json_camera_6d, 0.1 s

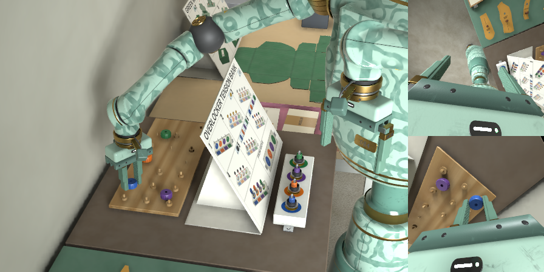R -184 116 1720, 0 84 54, -76 35 -55, 30. L 267 28 1226, 1 85 53, -66 -39 64, 110. Base. Camera 1080, -1 -85 -53
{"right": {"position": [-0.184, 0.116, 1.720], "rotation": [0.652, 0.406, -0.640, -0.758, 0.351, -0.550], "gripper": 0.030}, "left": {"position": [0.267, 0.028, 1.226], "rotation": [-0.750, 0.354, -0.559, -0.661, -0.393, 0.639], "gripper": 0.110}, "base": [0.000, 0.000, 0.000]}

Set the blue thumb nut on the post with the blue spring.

{"right": {"position": [-0.185, 0.100, 1.710], "rotation": [0.652, 0.403, -0.642, -0.758, 0.354, -0.548], "gripper": 0.021}, "left": {"position": [0.267, 0.028, 1.226], "rotation": [-0.750, 0.354, -0.559, -0.661, -0.394, 0.639], "gripper": 0.110}, "base": [0.000, 0.000, 0.000]}
